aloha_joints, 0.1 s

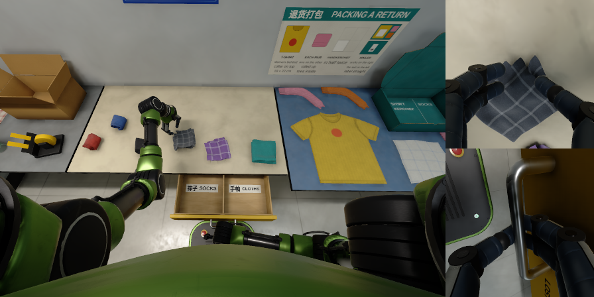R joints -79 -22 98 12 -79 77, 164 -3 710, 46 0 -89, 89 -1 46, 0, tips 0 -5 143, 12 2 145, -12 3 145. L joints 9 23 73 27 -70 131, 647 271 857, -5 3 -100, 80 -59 -6, 32, tips 0 25 145, 12 -24 147, -12 -24 146. Torso joints 678. Base. Head 0 62. Camera 98 1 1665, 47 0 -88, 0 -100 0
[0.160, 0.400, 1.270, 0.470, -1.228, 2.289, 0.25, 0.000, 0.025, 0.145, 0.012, -0.024, 0.147, -0.012, -0.024, 0.146, -1.387, -0.378, 1.714, 0.215, -1.375, 1.348, 0.00, 0.000, -0.005, 0.143, 0.012, 0.002, 0.145, -0.012, 0.003, 0.145, 0.678, 0.000, 0.000, 0.000, 0.000, 1.084]

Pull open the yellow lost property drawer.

[0.159, 0.399, 1.271, 0.470, -1.227, 2.289, 0.26, 0.000, 0.025, 0.145, 0.012, -0.024, 0.147, -0.012, -0.024, 0.146, -1.415, -0.388, 1.729, 0.228, -1.380, 1.374, 0.00, 0.000, 0.011, 0.135, 0.012, -0.010, 0.139, -0.012, -0.007, 0.140, 0.678, 0.000, 0.000, 0.000, 0.003, 1.083]
